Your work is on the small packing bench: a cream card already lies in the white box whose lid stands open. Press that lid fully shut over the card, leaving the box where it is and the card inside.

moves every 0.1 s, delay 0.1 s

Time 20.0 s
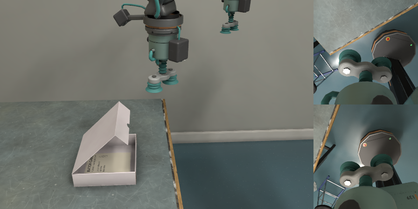C529 R555559468500600500566499575040e630501474 L503562377500600500566500575040e578490393

hold
L497503505500498500500
L492507513500495500500
L487513523500492500500
L482518531500489500500
L478522536500486500500
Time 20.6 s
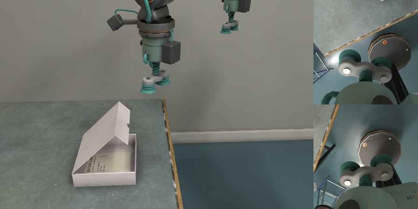C529 R555559468500600500566499575040e630501474 L498567387500600500557500582040e573492395

L476525539500484500500
L476527540501484501500
L476528540501484501500
L476529540501484501500
L476530540500484501500
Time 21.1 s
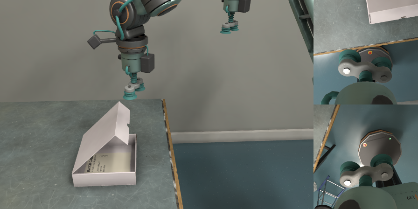C529 R555559468500600500566500575040e630501474 L484582408500600500529500596040e557499399

L477531539500484501500
L477532538501484500500
L479530534501485500500
L482527529501487501500
L487521522501490501500
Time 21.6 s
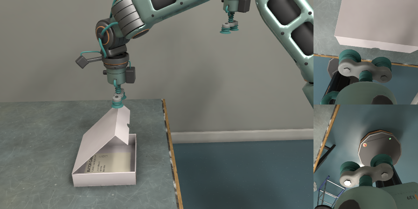C529 R555559468500600500566499575040e630501474 L472599428501600500501500600040e542513405

L491515516500493501500
L495509509500496501500
hold
L500500500
hold
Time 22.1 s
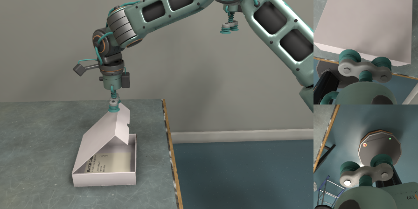C529 R555559468500600500566499575040e630501474 L470603432500600500494500600040e538517406

L500500500
L495503500
L487507499
R500500500 L482513498
L481520498
L489526499
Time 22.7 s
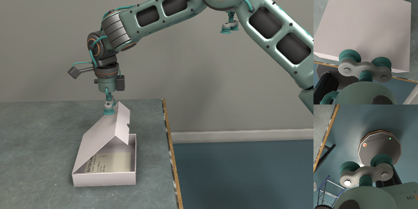C529 R555559468500600500566500575040e630501474 L464608432500600500494500600040e532524406

L501531500
L512532501
L519531501
L519531501
L517533501e502509513
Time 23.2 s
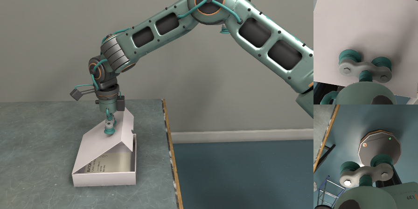C529 R555559468500600500566500575040e630501474 L468625432500600500494500600040e531529411

L513532501e499512512
L509530500e497514509
L506526500500499500500
L503520500
L501514500
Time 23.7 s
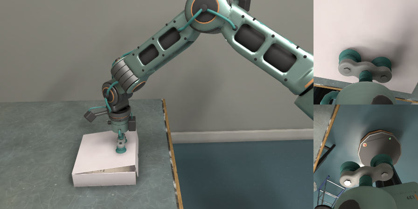C529 R555559468500600500566499575040e630501474 L473641432500600500494500600040e529536415

L501510500
L500507500
L500505500
L500503500
hold
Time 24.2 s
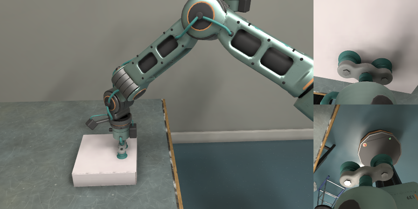C529 R555559468500600500566500575040e630501474 L473645432500600500494500600040e528538416

hold
L500500500
L501493500
L502485499
L504474498
L508464496
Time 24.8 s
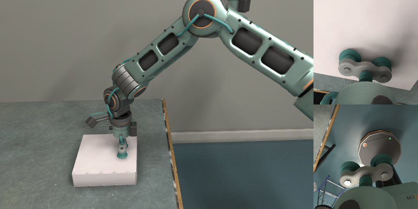C529 R555559468500600500566499575040e630501474 L474641432500600500494500600040e531533415

L514460494
L519460491
L522465489
L522472489
L518480490
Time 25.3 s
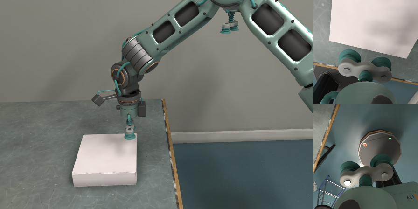C529 R555559468500600500566499575040e630501474 L483621427499600500494500600040e543516411

L514486493
L507493496
L502498499
hold
hold
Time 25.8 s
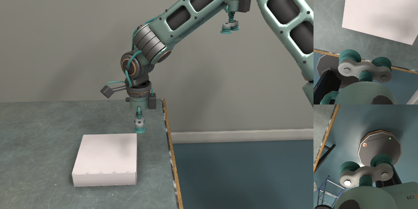C529 R555559468500600500566499575040e630501474 L488616425500600500493500600040e547512410

hold
hold
hold
hold
hold
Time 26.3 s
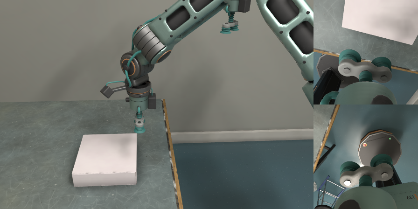C529 R555559468500600500566499575040e630501474 L488616425500600500493500600040e547512410

hold
hold
hold
hold
hold
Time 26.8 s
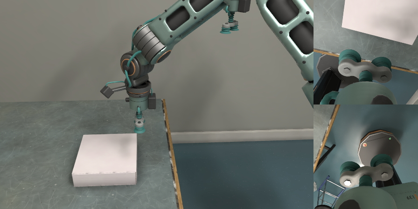C529 R555559468500600500566499575040e630501474 L488616425500600500493500600040e547512410

done
